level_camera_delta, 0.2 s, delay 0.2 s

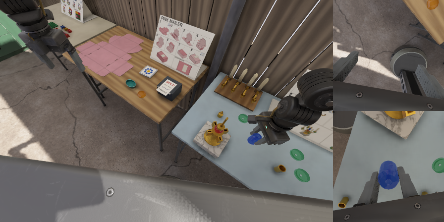R 374 530 210, 0 100 0, -6 0 100, 35. L -366 321 402, 0 100 0, 99 0 -12, 110. Base. Camera 685, 0 84 54, 100 0 0

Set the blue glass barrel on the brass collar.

R437404528500500500490 L500500500 B500500500
